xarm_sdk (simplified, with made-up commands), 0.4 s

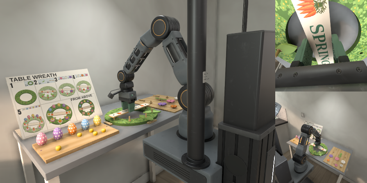R 453 74 40, -1 0 -100, 99 10 -1, 43. Base. Camera -385 625 347, 78 -58 -21, -61 -79 -6
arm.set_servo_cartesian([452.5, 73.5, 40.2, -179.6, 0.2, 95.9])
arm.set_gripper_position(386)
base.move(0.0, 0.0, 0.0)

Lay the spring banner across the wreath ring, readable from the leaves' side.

arm.set_servo_cartesian([455.2, 71.7, 38.0, -179.5, 0.1, 95.9])
arm.set_gripper_position(290)
